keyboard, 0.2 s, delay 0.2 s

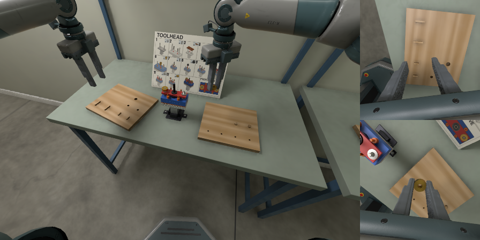R 141 366 501, 1 100 -1, 93 0 38, 25. L -352 353 533, 0 100 0, 27 0 96, 52. Base. Head 2 49. Camera 1400, 0 76 65, 100 0 0

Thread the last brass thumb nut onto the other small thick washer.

R> a36 q2 x25
